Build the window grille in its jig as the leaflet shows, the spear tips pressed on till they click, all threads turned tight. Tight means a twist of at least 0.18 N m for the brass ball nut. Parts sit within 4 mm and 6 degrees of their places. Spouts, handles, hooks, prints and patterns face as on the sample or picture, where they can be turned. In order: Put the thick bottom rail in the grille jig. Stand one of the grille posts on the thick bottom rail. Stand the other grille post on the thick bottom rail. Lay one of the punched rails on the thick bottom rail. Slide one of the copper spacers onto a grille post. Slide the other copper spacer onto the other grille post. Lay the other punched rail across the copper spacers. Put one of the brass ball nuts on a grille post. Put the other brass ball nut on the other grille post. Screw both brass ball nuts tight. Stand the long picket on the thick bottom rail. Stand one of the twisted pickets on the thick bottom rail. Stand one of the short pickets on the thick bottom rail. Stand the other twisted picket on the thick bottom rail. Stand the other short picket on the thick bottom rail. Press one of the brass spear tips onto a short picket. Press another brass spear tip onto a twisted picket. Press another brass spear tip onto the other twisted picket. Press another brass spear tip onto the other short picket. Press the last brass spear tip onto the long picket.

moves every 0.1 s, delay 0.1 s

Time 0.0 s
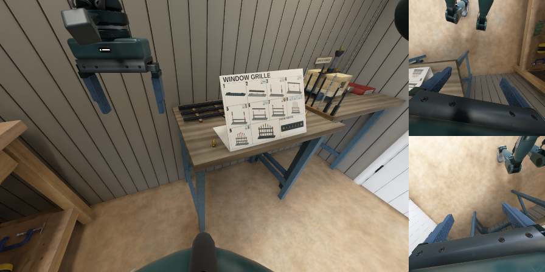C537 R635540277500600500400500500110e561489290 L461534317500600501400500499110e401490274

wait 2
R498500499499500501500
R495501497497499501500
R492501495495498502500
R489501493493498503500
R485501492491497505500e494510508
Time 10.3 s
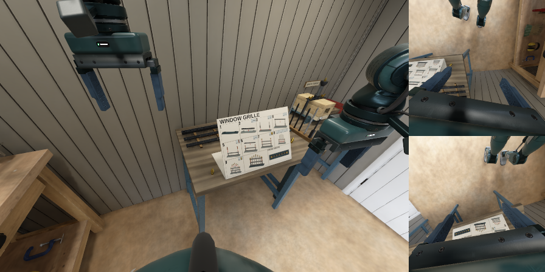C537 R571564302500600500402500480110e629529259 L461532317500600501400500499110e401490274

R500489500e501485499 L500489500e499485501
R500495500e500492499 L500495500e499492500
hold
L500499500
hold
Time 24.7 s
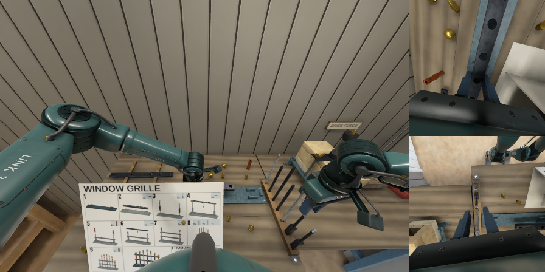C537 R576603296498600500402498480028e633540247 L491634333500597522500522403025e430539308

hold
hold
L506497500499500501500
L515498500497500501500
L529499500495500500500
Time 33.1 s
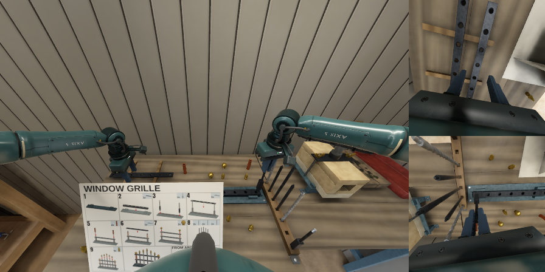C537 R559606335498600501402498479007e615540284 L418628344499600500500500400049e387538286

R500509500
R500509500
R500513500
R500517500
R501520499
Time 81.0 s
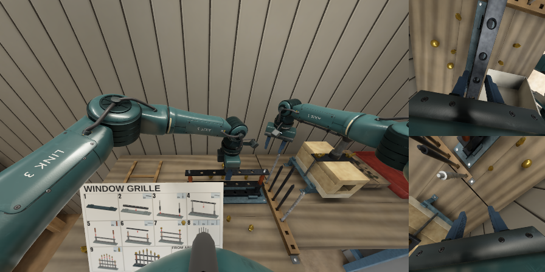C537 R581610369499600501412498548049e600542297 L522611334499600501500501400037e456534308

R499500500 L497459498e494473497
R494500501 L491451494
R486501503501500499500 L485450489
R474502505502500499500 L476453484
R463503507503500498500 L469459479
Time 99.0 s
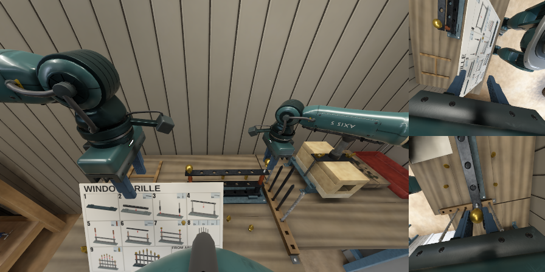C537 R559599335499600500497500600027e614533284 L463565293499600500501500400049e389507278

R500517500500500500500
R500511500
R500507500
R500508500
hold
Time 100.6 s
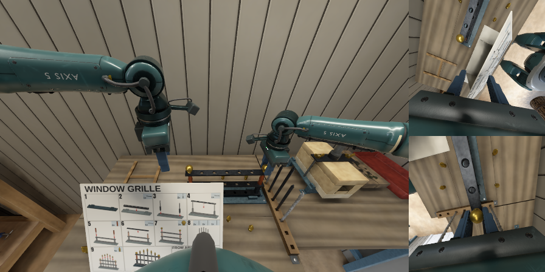C537 R559606335499600501497499600027e614537285 L475570315499600500522500403049e403507290

L523531542501485500500e532512522
L519539535501485500500
L513544525501487500500
L509543516501489500500
L504534508501493500500
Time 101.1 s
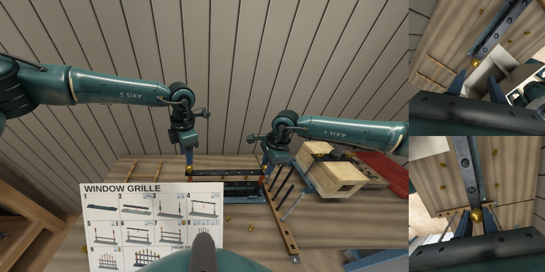C537 R559606335499600501497499600027e614537285 L485588333499600500546501411049e419514301

L501523503500496500500
L500511501
hold
hold
hold
hold
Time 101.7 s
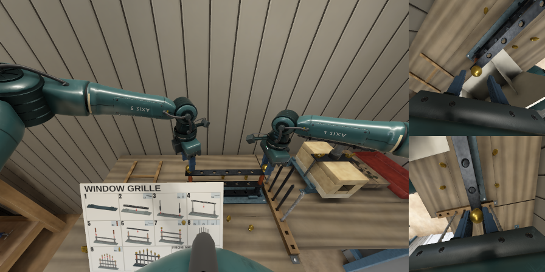C537 R559606335499600501497499600027e614537285 L485597334499600500551501414049e421519304

L501506501500500499490
L501512502
L501519502
L501523502
L501521501
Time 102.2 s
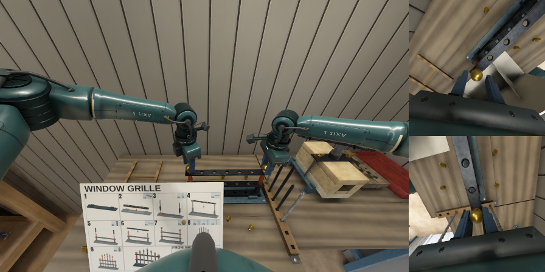C537 R559606335499600501497499600027e614537285 L485602334500600500551500414039e421522304

L500516500
L500508500
L500503500
hold
hold
R501505500499492500510 L500500501500492500497
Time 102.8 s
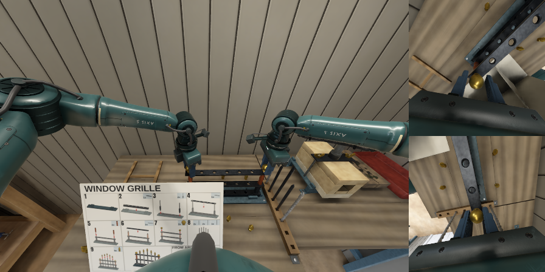C537 R559606335499600501497499600027e614537285 L485608334500600500551500414039e422525305

R500505500499481500500 L501500501500482500500
R500503500500465500500 L501500501500468500500e503493499
R500500500501452500500e501498499 L500500500501456500500
R500499499500444500500 L500500500501450500500
R500499500500442500500 L500500500500449500500
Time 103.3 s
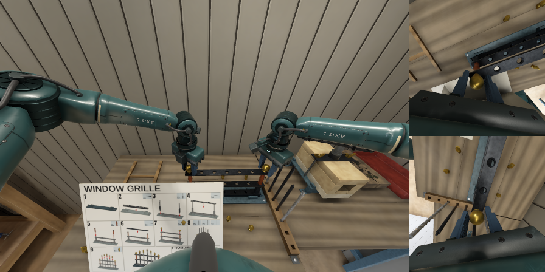C537 R559607335499600500444499583037e614538285 L485608334500600501587501450036e423523305

R500501500499443500500 L500501500500449500500
R500500500500443500500 L500500500500448500500
R500500500500442500500e501498499 L500500500500448500500
R500500500500442500500 L500500500500448500500
R500500500499443500500 L500500500500449500500
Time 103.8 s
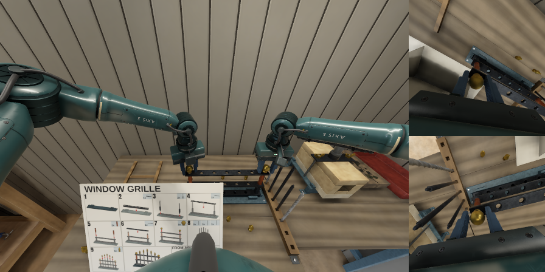C537 R559607335499600501400499493037e614538285 L485608334500600501592500540036e425520305

R500500500499447500500 L500500500500449500500e507491498
R500500500500465500500 L500500500500449500500
Re500498500 L500500500500448500500
L500500500500448500500
L500500500500452500500
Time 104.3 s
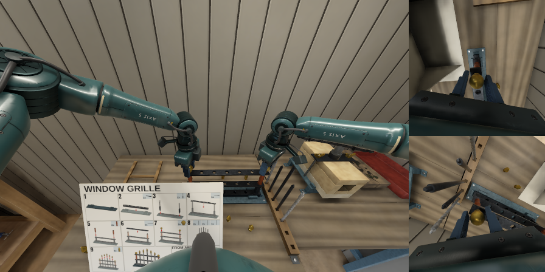C537 R559607335499600500423500437037e614538285 L485608334500600500522500598036e428515304

L500500500500470500500
L500500500500488500500
L500500500
hold
R500500500500501500481 L500500500499502500482
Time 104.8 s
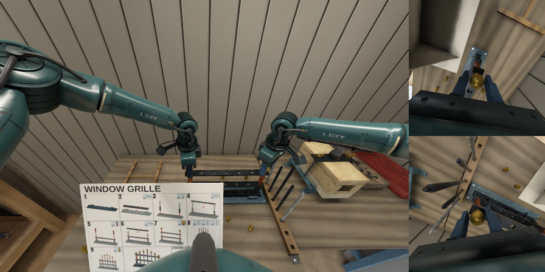C537 R559607335499600500422500437037e614538285 L485608334500600500485500599036e430513303

R500500500500508500500 L500500500500509500500
R500500500500518500500 L500500500500518500500
R500500500500534500500 L500500500500533500500
R500500500500548500500 L500500500500547500500
R500500500500554500500e500499500 L500500500500554500500
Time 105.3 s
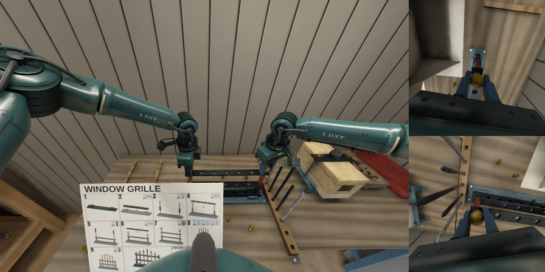C537 R559607335499600500405499468027e614538285 L485608334500600500521500598028e428515304

R500500501500556500500 L500500500500556500500
R500500501500557500500 L500500500500556500500
R500500500501557500500e500497499 L500500500500556500500
R500500500501556500500 L500500500500556500500e496508500
R500500500500556500500 L500500500500556500500
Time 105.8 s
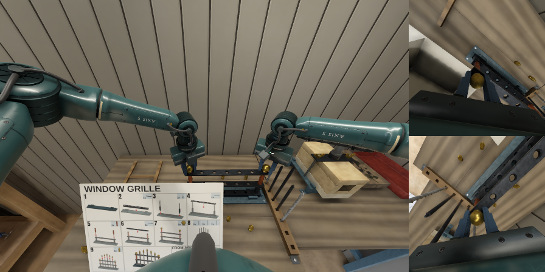C537 R559606335499600500423499564027e614537285 L485607334499600500594500535028e425519305

R501500501500556500500 L500500501500556500500
R500500500500557500500 L500500501500556500500
R500500500500557500500 L500500500500556500500
R501500500500556499500 L501500500500555500500e497504500
R501500500500556499500 L501500500500556500500
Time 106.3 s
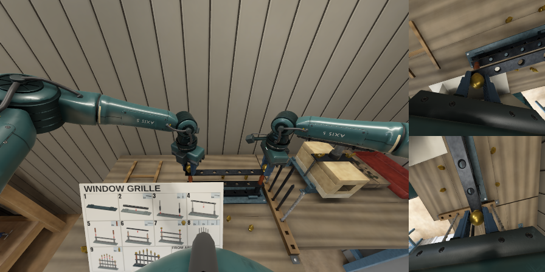C537 R559607335498600500514501599027e614537285 L485608334500600500579501439028e423524305

R500500500501557499500 L501500500500556499500
R500500500501557500500e500499500 L500500500500556499500
R501500500500556500500 L500500500500556500500
R501500500500556500500 L501500500500556500500
R501500500500557499500e500499500 L501500500500556500500
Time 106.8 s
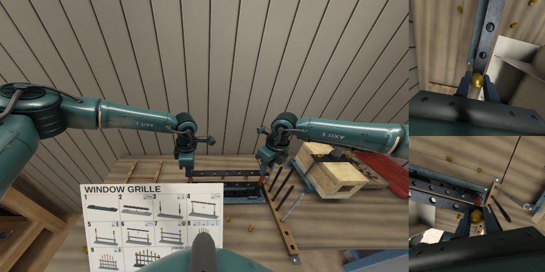C537 R559608335498600500591502540027e614538285 L485609334500600501491501400028e421527305

R500500500500557499500 L500500500500556500500
R500500500500556499500 L500499500500555499500
R501500500500556499500e498496501 L500499500500555500500
R501500500500556499500 L501499500500556500500e501503500
R500500500500557499500 L501499500500556500500
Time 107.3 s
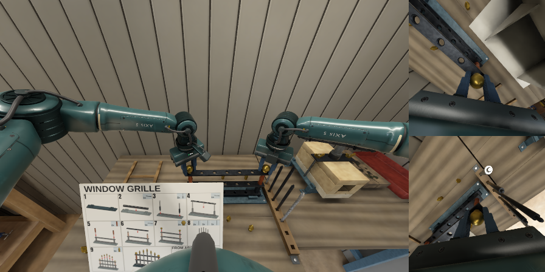C537 R559606335498600501582502443027e614536285 L485607334500600500411500454028e420529305

R500499499500557499500 L500499500500556500500
R500499499500556499500 L500499500500556500500
R500499499499556500500 L500499500500556500500e499502500
R500499500499557500500 L500499500500556500500
R500499500499553500500 L500499499500552500500
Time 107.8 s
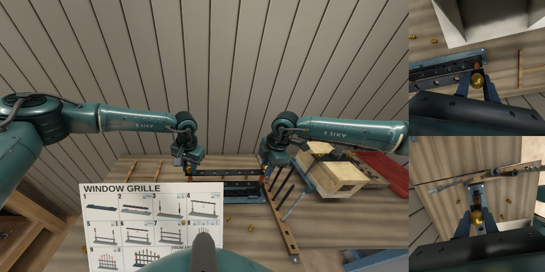C537 R559607335498600501495501400027e614536285 L485608334500600500414500551028e419532305

R500499500500534500500 L500499499500533500500
R500499499500513500500 L500499500500513500500
hold
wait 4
L499498499
hold
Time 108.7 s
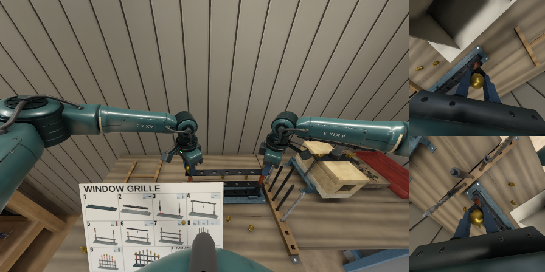C537 R559607335499600501456500410027e614536285 L485608334500600500441500581028e419533305

R500498499
L500498500
hold
R500498500499496500510 L500498499500496500510
R500498500499488500500 L500498499500488500500
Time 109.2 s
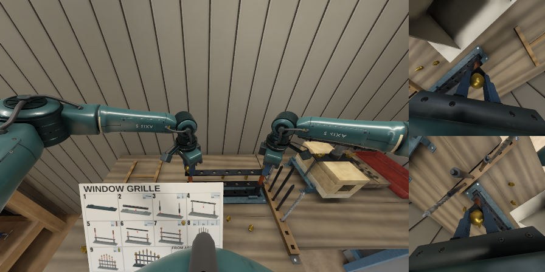C537 R559607335499600501456500410027e614536285 L485608334500600500441500581028e419533305

R500499499500474500500 L500498500500474500500e502495500
R500501499500458500500 L500501500500459500500
R500501500500448500500 L500501500500449500500
R500500500500445500500e499500501 L500500500500445500500
R500500500500444500500 L499500500500444500500
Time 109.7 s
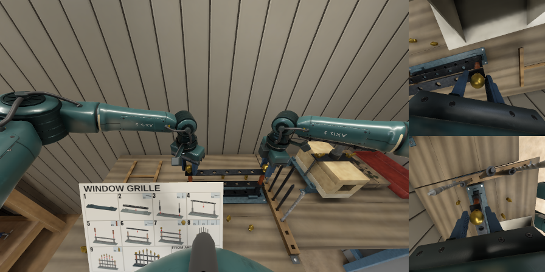C537 R559606335499600500510501401037e614537285 L485607334500600500407500538038e419531305

R500500500500443500500 L500500500500445500500
R500500500500443500500 L500500500500445500500e503494500
R500500500500444500500e500499500 L500500500500444500500
R500500500500444500500 L500500500500444500500
R500500500500444500500 L500500499500445500500
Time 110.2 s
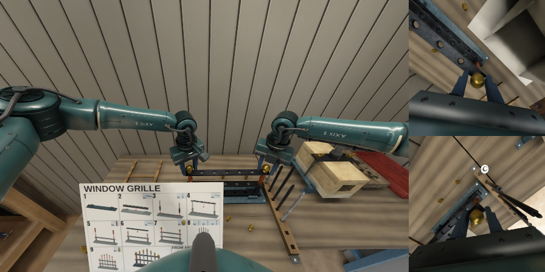C537 R559607335499600500590501456037e614537285 L485607334500600501419500442038e420528305

R500500500500443500500 L500500500500445500500
R500500500500443500500e501498499 L501500500500444500500
R500500500500444500500 L500500500500444500500
R500500500499444500500 L500500500500445500500
R500500500499444500500 L500500500500445500500e504492499
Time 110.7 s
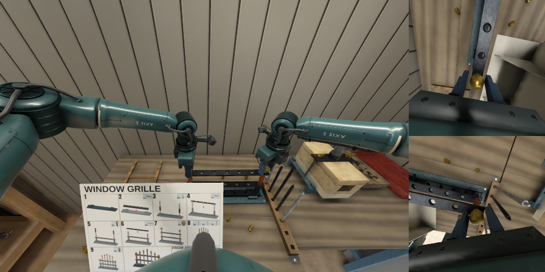C537 R559607335499600501584501554037e614537285 L485608334500600501505501400038e421527305

R500500500500444501500e500500500 L500500500500444500500
R500499500500443501500 L500500500500444501500
R500500500500443500500 L500499500500445500500
R500501500500444500500 L500500500500445500500
R500500500500444500500 L500500500500444500500
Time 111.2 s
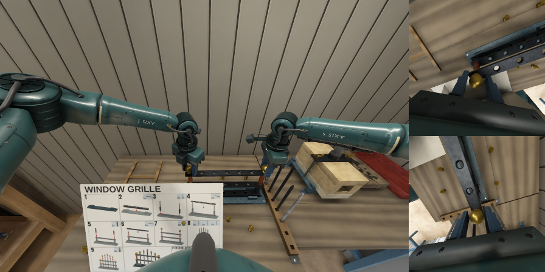C537 R559607335499600500498500600037e614538285 L485608334500600500587500451038e423523305

R500499500500443500500e501497499 L500500500500444500500
R500500500500443500500 L500500500500444501500
R499500500500444500500 L500500500500445501500
R500501500499444500500 L500500500500445500500
R500500500500444500500 L500499500501444500500
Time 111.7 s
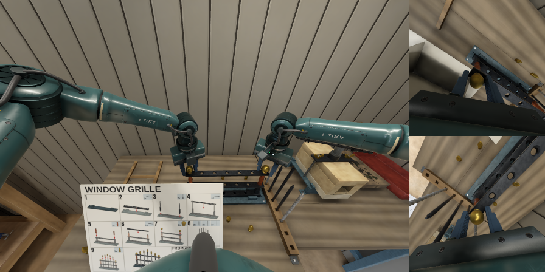C537 R559608335499600500414499551037e614538285 L485609334499600500588501547038e425520305

R500500500500444500500 L500500500500444500500e508489497
R500500500500443500500e501497499 L500500500500445500500
R500499500500443500500 L500500500500445500500
R500499500500456500500 L500499500500456500500
R500501499499478500500 L500501499500478500500
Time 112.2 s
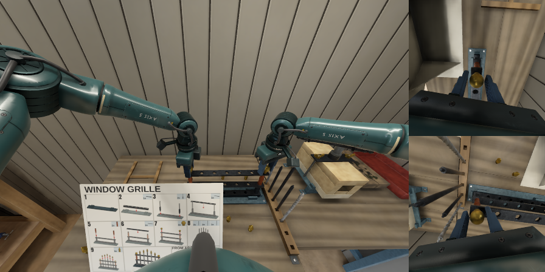C537 R559607335499600501412499453037e614538285 L485608334500600500508500600038e429514304

L500500501500494500500
R500500501500499500500 L500500500
hold
R500500500
hold
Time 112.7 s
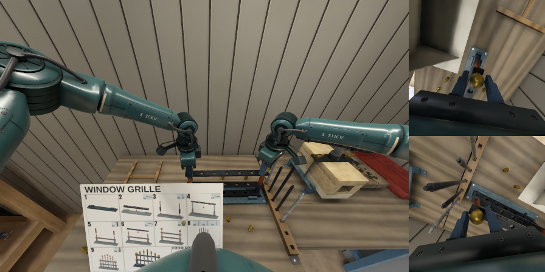C537 R559608335499600500423499436037e614538285 L485608334500600500488500599038e430513303

hold
R500501500 L500501501
hold
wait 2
R500500500500508500481 L500500500500508500481
R500500500500519500500 L500500500500518500500
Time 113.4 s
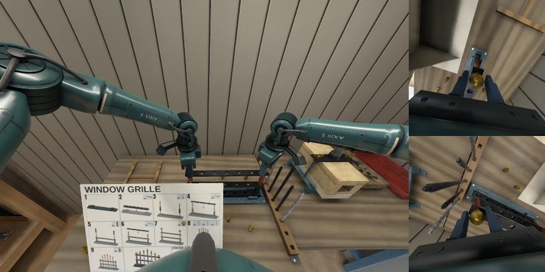C537 R559608335499600500422499437036e614539285 L485609334500600500489500599038e430514304

R500500500500535500500 L500500500500534500500
R500500500500548500500 L500500500500547500500
R500500500500555500500 L500500500500554500500
R500500500500556500500e500498500 L500500500500555500500e496506501
R501500500500556500500 L500500500500556500500
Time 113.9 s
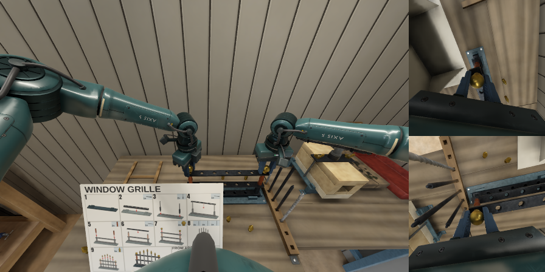C537 R559608335499600500400499508027e614539285 L485608334500600500559500581028e427517304

R501500500500556500500 L500500500500556500500
R500500500500557499500 L500500500500556500500
R500499500500557499500 L500500500500555500500
R501499500500557499500e500497500 L500500500500555500500e498505501
R501499500500556499500 L500500500500555500500
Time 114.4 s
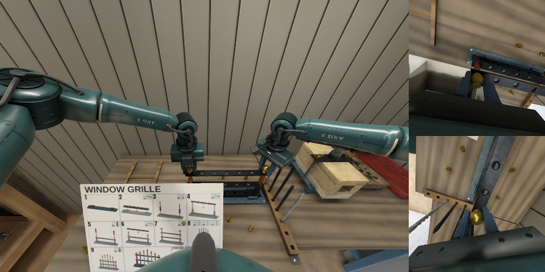C537 R559608335498600500454499589027e614539285 L485609334500600500600500494028e424521305

R500499500500556499500 L500500500500556500500
R500499499500557500500 L500500500500556500500
R500499499500557500500e500498500 L500500500500556500500e499505501
R500499500500557500500 L500500500500555500500
R500499500500556500500 L500500500500555500500
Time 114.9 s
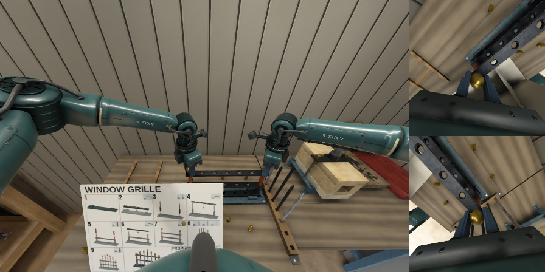C537 R559608335498600500552501585027e614539285 L485609334500600500548500412028e422525305

R500499500500556500500 L500500500500556500500
R500499500500557500500 L501499500500556500500
R500499500500557500500e499498500 L501499500500555499500
R500499500500556499500 L501499500500555499500
R500499500500556499500 L500499500500556499500
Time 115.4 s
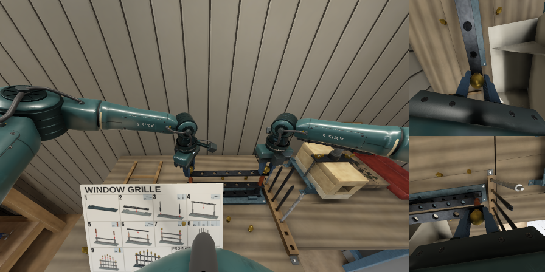C537 R559608335498600500600502500027e614540285 L485609334500600500453500412028e421528305

R500499500500557500500 L500499500500556500500
R501499499500557500500e500498500 L501499500500555500500e500501500
R501499499500556499500 L501499500500555499500
R500499500500556499500 L500499500500556499500
R500499500500557499500 L500499500500556499500
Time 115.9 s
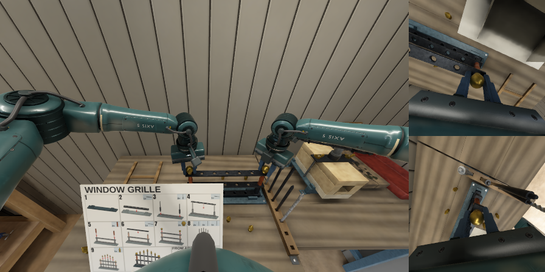C537 R559608335498600501553501415027e614539285 L485609334500600500400500493028e420531305

R501499499500557499500 L500499499500556499500e500500500
R500499499500557500500e500498500 L500499499500555499500
R500499500500553500500 L500499499500552499500
R500499500500534500500 L500499500500533499500
R500499500500513500500 L500499500500513500500
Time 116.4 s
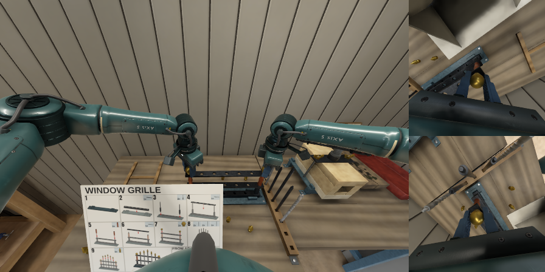C537 R559609335499600500460500409027e614540285 L485610334500600500436500577028e420532305

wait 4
R500498500
L500498499
hold
hold
R500498500500492500510 L500498500500492500510
R500498500500482500500 L500498500500482500500
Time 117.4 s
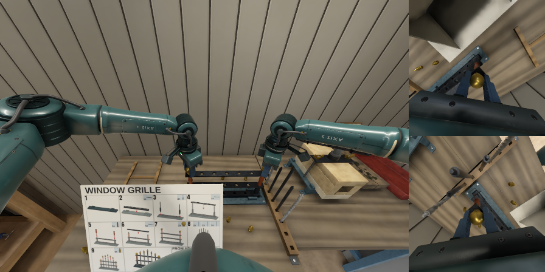C537 R559609335499600500456500410027e614540285 L485610334499600500439499579028e420532305

R500498500500466500500 L500499499500466500500
R500500499500452500500 L500501499500453500500
R500501499500445500500e500498500 L500501500500446500500e501500500
R500501500500443500500 L500500500500444500500
R500500500500443500500 L500500500500444500500
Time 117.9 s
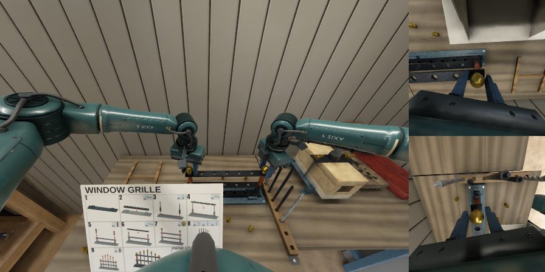C537 R559608335499600501529501404037e614539285 L485609334500600500402500518038e420531306

R500500500500444500500 L500500500500445500500e500494499
R500500500500444500500 L500500500500445500500
R500500500500443500500e500499500 L500499500500445500500
R500500500500443500500 L500500500500444500500
R500500500500444500500 L500500500500444500500
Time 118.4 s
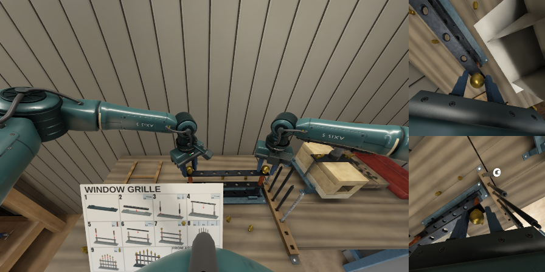C537 R559608335499600500597501476037e614539285 L485608334500600500432500427038e420529305

R500500500500444500500 L500500500500445500500
R500500500500444500500e500498500 L500500500501445500500e502492499
R500500500500443500500 L500500500501444500500
R500499500500443500500 L500500500500444500500
R500500500499444500500 L500500500499445500500
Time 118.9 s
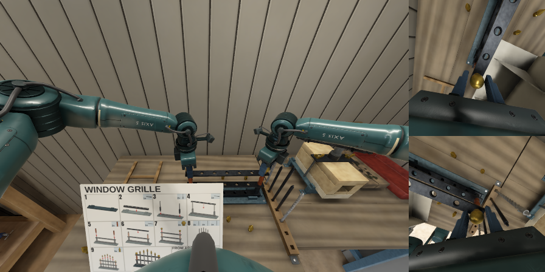C537 R559608335499600501572501570037e614539285 L485608334500600501526501403038e421526305

R500500500499444500500 L500500500500445500500
R500500500500444501500e500498500 L500500500500444500500e503492499
R500500500500443501500 L500500500500444500500
R500500500500443500500 L500499500500445501500
R500500500500444500500 L500500500500445501500
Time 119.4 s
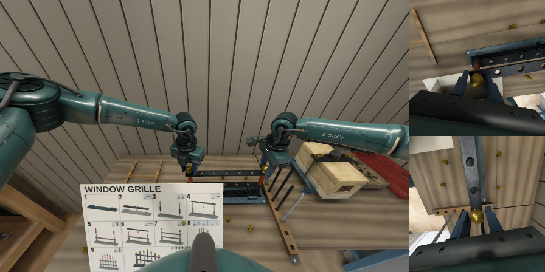C537 R559608335498600500478500598037e614539285 L485608334500600501595500470038e423523305

R500500500500444500500 L500500500500444500500
R500500500500443500500e500498500 L500500500500444500500
R500500500500443500500 L500500500500445500500
R500500500500444500500 L500500500500445500500e507488498
R500500500500444500500 L500500500500444500500
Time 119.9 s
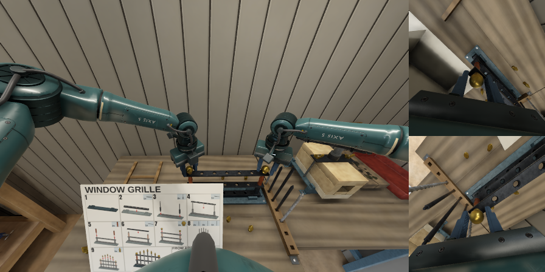C537 R559608335499600500405499532037e614539285 L485609334500600500577500564038e425520305

R500500500500444500500 L500499500500444500500
R500500500500443500500e500498500 L500500500500445500500
R500500500500447500500 L500500500500449501500
R500500500500466500500 L500500500500467501500
L500500500500487500500
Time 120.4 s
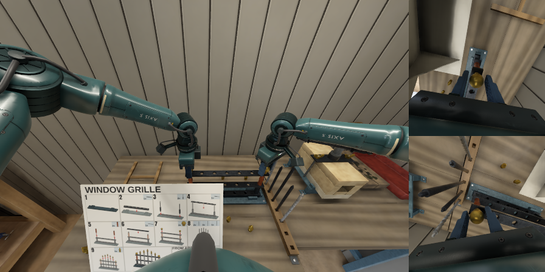C537 R559608335499600501420499440037e614539285 L485609334499600500492500600038e429514304

R500500500 L500500500
hold
R500500500500501500481 L500500500500502500481
R500500500500508500500 L500500500500508500500
R500500500500518500500 L500500500500518500500
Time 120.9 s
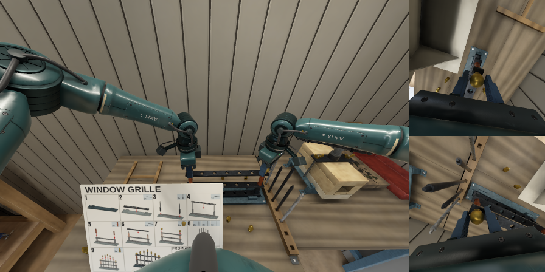C537 R559608335499600501422500438030e614539285 L485609334500600500489500599031e429514304

R500500500500534500500 L500500500500534500500
R500500500500548500500e499498500 L500500500500547500500
R500500500500555500500 L500500500500554500500
R500500500500556500500 L500500500500555500500
R500500500500556500500 L500500500500555500500
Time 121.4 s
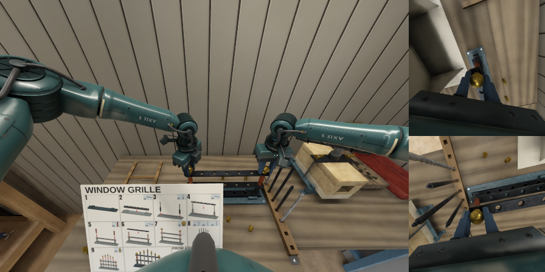C537 R559608335499600500400499507027e614539285 L485609334500600500559500581028e427517304

R500499500500556500500e500498500 L500500500500556500500e496506500
R500499500500557500500 L500500500500556500500
R500499500500557500500 L500500500500556500500
R500499500500557500500 L500500500500555500500
R500499500500556500500 L500500500500555500500
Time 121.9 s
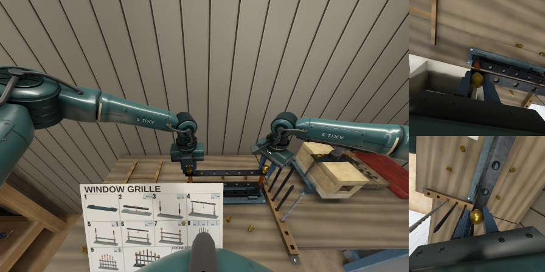C537 R559608335498600500454499589027e614539285 L485608334500600500600500494028e424521305

R500499500500556500500e500497500 L500500500500556500500e498505501
R500499500500557499500 L500500500500556500500
R500499500500557499500 L500500500500556500500
R500499500500556499500 L500500500500556500500
R500499500500556500500 L500500500500556500500
